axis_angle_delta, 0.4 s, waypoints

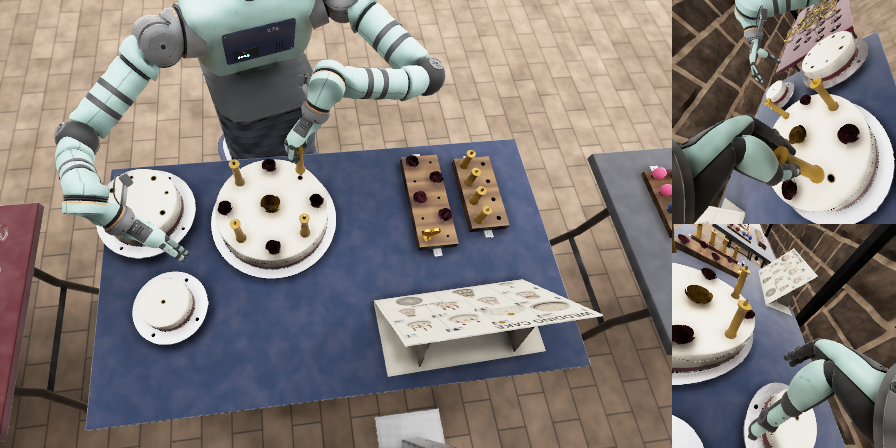R 550 -363 194, -7 11 -99, 81 59 1, 81, tips 13 -10 103, 18 89 104, 3 90 105. L 435 -8 216, -1 0 -100, -51 86 0, 11, tips 12 -27 105, 19 -49 106, 3 -52 105. Base. Camera 991 -172 1117, -35 19 -92, 37 93 5

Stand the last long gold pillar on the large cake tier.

right position: 0.0 0.0 0.0; rotation: -0.98 -0.18 -0.03 0.1; thumb: 0.0 0.0 0.0; index: 0.0 0.0 0.0
left position: -0.1 0.0 -0.5; gripper: 0.0; thumb: 0.2 -1.8 -0.7; index: -0.2 1.3 -0.5; middle: 0.1 0.6 -0.3
base: 0.0 0.0 0.0
